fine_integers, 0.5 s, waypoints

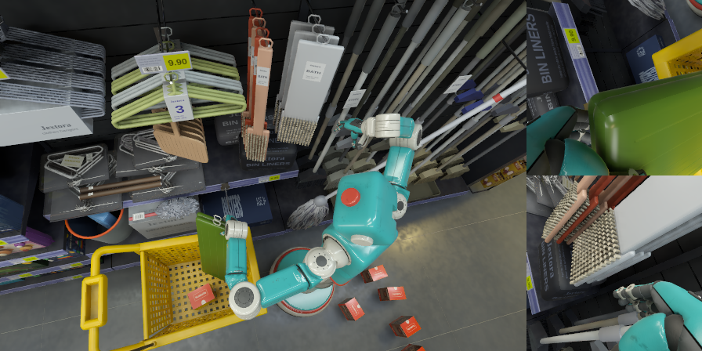R 279 -151 1162, 0 0 -100, 100 0 0, 63, tips 10 -8 81, 14 69 82, 3 70 83, -8 70 80, -19 69 68. L 337 279 878, 28 53 -80, -41 82 40, 33, tips 10 -9 82, 14 -53 83, 3 -52 83, -8 -52 80, -18 -56 72. Camera 81 389 1880, 31 -32 -90, -62 -79 7
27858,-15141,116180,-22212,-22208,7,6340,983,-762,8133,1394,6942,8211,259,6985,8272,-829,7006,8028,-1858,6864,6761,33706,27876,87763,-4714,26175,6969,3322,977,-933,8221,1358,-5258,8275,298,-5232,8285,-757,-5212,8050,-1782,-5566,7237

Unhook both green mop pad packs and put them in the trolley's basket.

27857,-15168,116175,-22211,-22207,11,6340,982,-761,8133,1394,6941,8211,259,6984,8273,-830,7005,8029,-1858,6863,6762,31209,29069,74983,-4485,25929,7306,1822,793,-4128,7026,1357,-3510,7884,259,-4028,7988,-757,-4712,7950,-1798,-5601,7236
